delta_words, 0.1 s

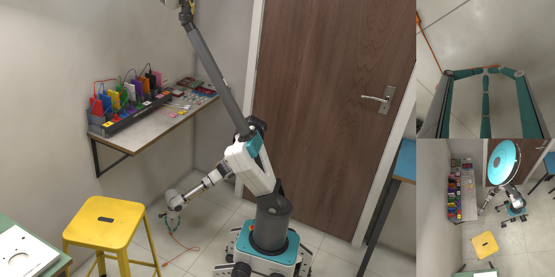R -160 1676 1615, -2 100 4, -2 -4 100, 13, tips 0 -13 200, 11 6 199, -11 6 200. Base. Camera 1737, 2 52 85, 100 -4 0

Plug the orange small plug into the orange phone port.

R down 3 away 1 tipaway 0 open 1t500500500i500500500m500500500 B500500500
